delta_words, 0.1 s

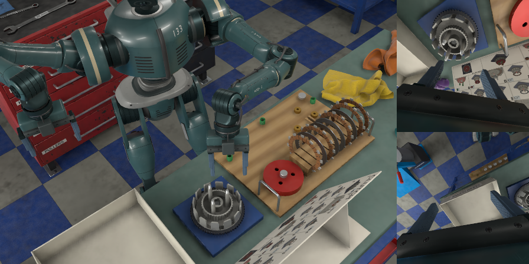R -426 845 735, 0 100 0, 91 0 41, 110. L 28 968 718, 0 94 -34, 100 -1 -1, 77. Base. Camera 2032, -4 74 67, 100 6 0

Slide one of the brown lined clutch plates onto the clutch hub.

R right 0 L right 15 down 5 away 8 tipnear 8 ccw 5 close 36 B500500500
